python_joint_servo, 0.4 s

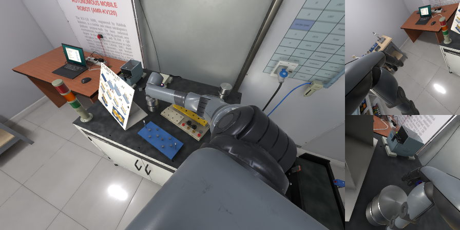R joints 29 45 -31 65 26 -49 48, 677 -460 131, 2 -1 -100, 90 -44 2, 96, tips 17 -13 122, 29 106 123, 6 107 125, -13 40 67. L joints -1 93 49 120 98 -98 32, 429 392 634, 0 0 -100, -100 0 0, 96, tips 17 13 122, 29 -106 123, 6 -107 125, -18 -107 121. Torso joints 886. Base. Head -47 51. Camera 102 -56 755, 43 -46 -78, -73 -68 0
right.servo_j([0.500, 0.790, -0.537, 1.136, 0.455, -0.863, 0.842])
right.gripper.move(0.096)
right.move_thumb(0.017, -0.013, 0.122)
right.move_index(0.029, 0.106, 0.123)
right.move_middle(0.006, 0.107, 0.125)
right.move_ring(-0.013, 0.040, 0.067)
left.servo_j([-0.013, 1.624, 0.847, 2.089, 1.704, -1.712, 0.561])
left.gripper.move(0.096)
left.move_thumb(0.017, 0.013, 0.122)
left.move_index(0.029, -0.106, 0.123)
left.move_middle(0.006, -0.107, 0.125)
left.move_ring(-0.018, -0.107, 0.121)
torso.move(0.886)
base.move(0.000, 0.000, 0.000)
head.move(-0.820, 0.891)

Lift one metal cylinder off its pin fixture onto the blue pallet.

right.servo_j([0.510, 0.732, -0.563, 1.033, 0.417, -0.786, 0.854])
right.move_thumb(0.017, -0.012, 0.122)
right.move_index(0.029, 0.107, 0.124)
left.servo_j([-0.013, 1.623, 0.848, 2.090, 1.704, -1.713, 0.562])
head.move(-0.821, 0.889)
